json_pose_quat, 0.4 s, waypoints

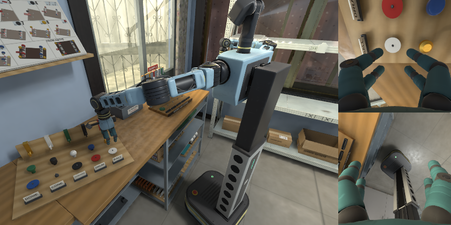R 347 -300 271, 0 0 -100, -68 -73 0, 112, tips 19 -66 131, 19 66 131, -19 66 131, -19 -66 131. L 361 636 105, 0 -1 -100, 99 -11 0, 39, tips 18 28 131, 19 -27 131, -19 -27 131, -19 27 131. Base. Camera -354 846 676, 64 -56 -52, -66 -75 0
{"right": {"position": [0.347, -0.300, 0.271], "rotation": [0.000, -0.930, 0.368, 0.001], "gripper": 0.112, "thumb": [0.019, -0.066, 0.131], "index": [0.019, 0.066, 0.131], "middle": [-0.019, 0.066, 0.131], "ring": [-0.019, -0.066, 0.131]}, "left": {"position": [0.361, 0.636, 0.105], "rotation": [0.003, 0.743, 0.669, -0.005], "gripper": 0.039, "thumb": [0.018, 0.028, 0.131], "index": [0.019, -0.027, 0.131], "middle": [-0.019, -0.027, 0.131], "ring": [-0.019, 0.027, 0.131]}, "base": [0.000, 0.000, 0.000]}

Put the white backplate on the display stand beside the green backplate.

{"right": {"rotation": [0.001, -0.930, 0.368, 0.001]}, "left": {"position": [0.355, 0.638, 0.026], "rotation": [0.000, 0.742, 0.671, -0.003], "thumb": [0.019, 0.028, 0.131], "ring": [-0.019, 0.026, 0.131]}}
